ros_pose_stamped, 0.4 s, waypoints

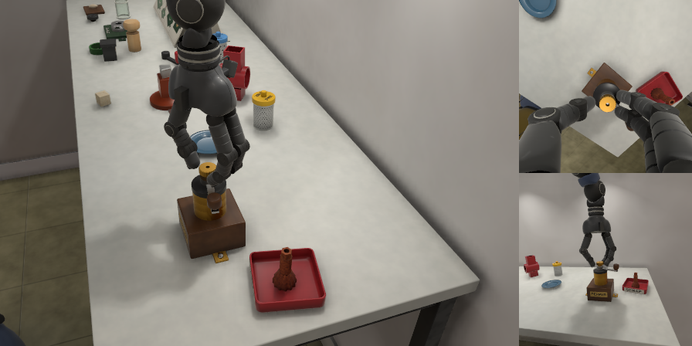R 679 -479 157, 0 0 -100, 39 -92 0, 34, tips 0 -28 176, 15 28 178, -15 27 179. Base. Camera 408 -1071 618, 43 68 -59, 85 -53 2
pose: {position: {x: 0.6788, y: -0.4794, z: 0.1571}, orientation: {x: 0.980, y: 0.201, z: 0.000, w: 0.000}}
gripper: {position: 0.0336}
thumb: {thumb_x: 0.0000, thumb_y: -0.0285, thumb_z: 0.1760}
index: {index_x: 0.0152, index_y: 0.0277, index_z: 0.1784}
middle: {middle_x: -0.0152, middle_y: 0.0275, middle_z: 0.1786}
base: {forward: 0.0000, left: 0.0000, turn_left: 0.000}

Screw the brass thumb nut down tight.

pose: {position: {x: 0.6786, y: -0.4795, z: 0.1572}, orientation: {x: 0.980, y: 0.199, z: 0.000, w: 0.000}}
gripper: {position: 0.0224}
thumb: {thumb_x: 0.0000, thumb_y: -0.0245, thumb_z: 0.1770}
index: {index_x: 0.0152, index_y: 0.0204, index_z: 0.1785}
middle: {middle_x: -0.0152, middle_y: 0.0212, middle_z: 0.1781}
